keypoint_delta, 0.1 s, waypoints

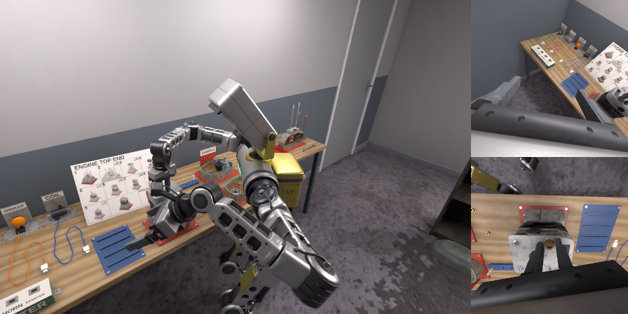R -285 658 896, 0 100 0, -58 0 -82, 23. L -221 472 481, -81 58 10, 11 -1 99, 110. Base. Camera 893, 2 47 88, 100 -4 0

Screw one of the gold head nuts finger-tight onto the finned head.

R499500500501500499501500499 L500500499
